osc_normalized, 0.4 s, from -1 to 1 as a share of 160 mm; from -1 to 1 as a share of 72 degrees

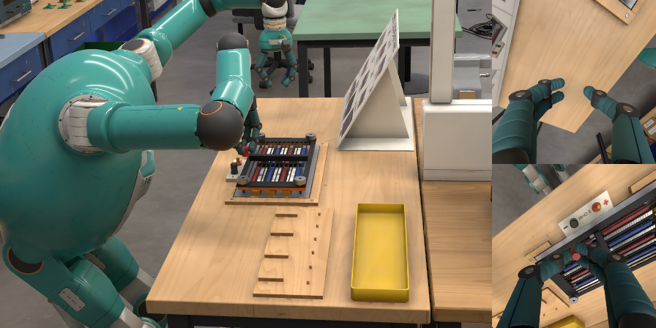R 388 -81 88, 4 4 -100, 55 83 6, 4, tips 0 -11 145, 12 9 146, -12 11 146. L 448 295 126, -1 0 -100, -93 -36 1, 28, tips 0 23 145, 12 -22 146, -12 -23 147. Base. Camera 576 -1830 779, -10 92 -39, 100 8 -6

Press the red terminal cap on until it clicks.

[-0.141, 0.408, -0.055, 0.002, -0.004, 0.172, 1.00, 0.000, 0.000, 0.000, 0.000, 0.000, 0.000, 0.000, 0.000, 0.000, 0.000, 0.000, 0.000, 0.000, 0.000, 0.000, 0.56, 0.000, 0.000, 0.000, 0.000, 0.000, 0.000, 0.000, 0.000, 0.000, 0.000, 0.000, 0.000]
